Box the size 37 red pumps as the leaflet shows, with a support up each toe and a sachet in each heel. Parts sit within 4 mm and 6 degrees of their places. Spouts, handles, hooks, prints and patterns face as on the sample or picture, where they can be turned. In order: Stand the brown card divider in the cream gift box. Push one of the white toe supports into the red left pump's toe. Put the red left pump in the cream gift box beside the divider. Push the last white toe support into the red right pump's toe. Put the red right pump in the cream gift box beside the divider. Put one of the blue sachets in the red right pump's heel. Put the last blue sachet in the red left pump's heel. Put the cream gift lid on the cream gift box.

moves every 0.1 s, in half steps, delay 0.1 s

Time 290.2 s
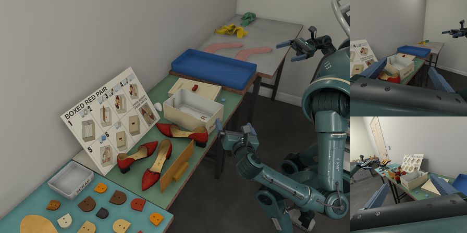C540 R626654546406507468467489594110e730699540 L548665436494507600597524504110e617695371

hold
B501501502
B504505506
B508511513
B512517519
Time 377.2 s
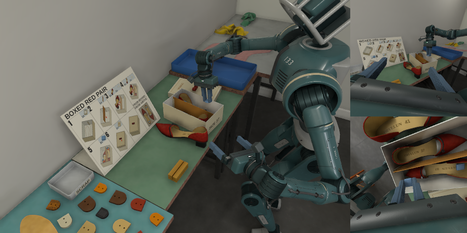C540 R533699512513598482425522563019e572658578 L537665412452507588586524545110e628695383

R456516461498498494500
R478512481
R492506495
hold
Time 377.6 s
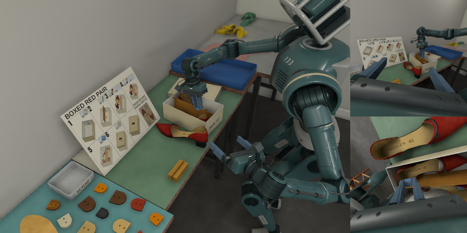C540 R523701502520596481426527561019e566657565 L537665412452507588586524545110e628695383

hold
hold
hold
R502514496
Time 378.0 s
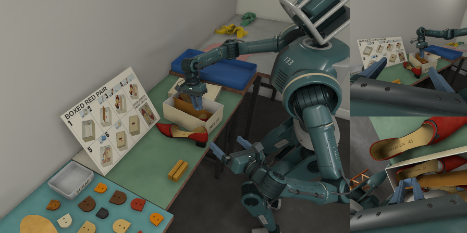C540 R523701503519596481426526561019e566657565 L537665412452507588586524545110e628695383

R505528492
R508538490
R508542490
R508546490
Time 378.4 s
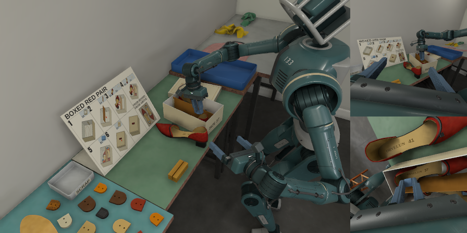C540 R524707501519596481426526561019e566659564 L537665412452507588586524545110e628695383

R509548492
R509540492
R509530492
R507516493
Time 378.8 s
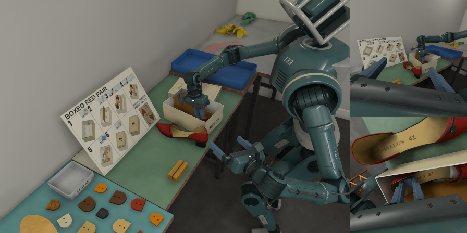C540 R526716499519596481426526561019e568664563 L537665412452507588586524545110e628695383

R504508495500500500504
hold
hold
hold
R500500500500500500496
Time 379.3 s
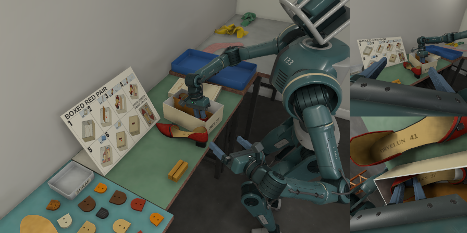C540 R527718498519596481426526561023e568665563 L537665412452507588586524545110e628695383

hold
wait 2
R501500502
R504500502
R504500502500500500505
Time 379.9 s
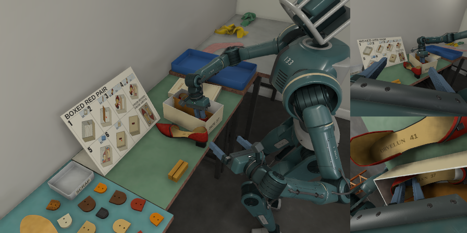C540 R527718498519596481426526561019e568665563 L537665412452507588586524545110e628695383

hold
hold
hold
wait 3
R494472506
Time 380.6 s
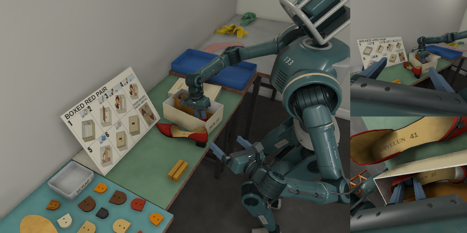C540 R527718499519596481426526561024e568665563 L537665412452507588586524545110e628695383

R487444513
R483424518
R484422527501504502500
R489444557501522509500
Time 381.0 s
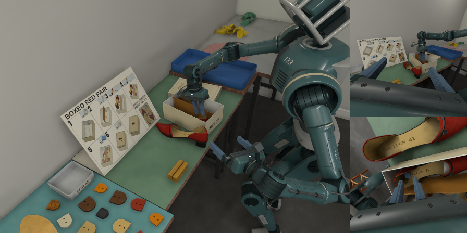C540 R524704503518597482426526562024e567658566 L537665412452507588586524545110e628695383

R495474589504540517539
R498494608504550521500
R498498613502552522500
R498498613502554522500
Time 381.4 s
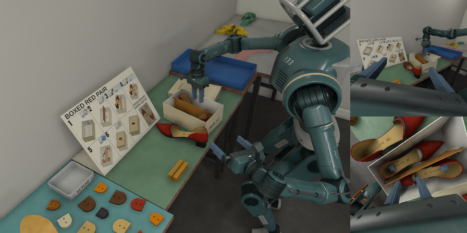C540 R523701524497598481448515584049e577658587 L537665412452507588586524545110e628696383

R497498615505554523500
R497500615505552523500
R500498616505552523500
R500500616505554523500
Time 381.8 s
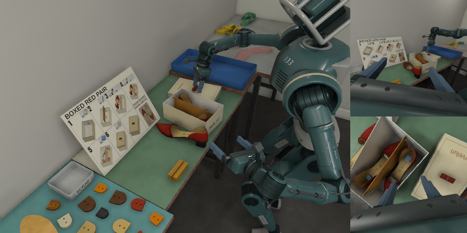C540 R523700545477597489479506597063e589657600 L537665412452507588586524545110e628696383

R500504616505556523500
R500514612506558525500
R501524602508556523500
R500538567509546518500
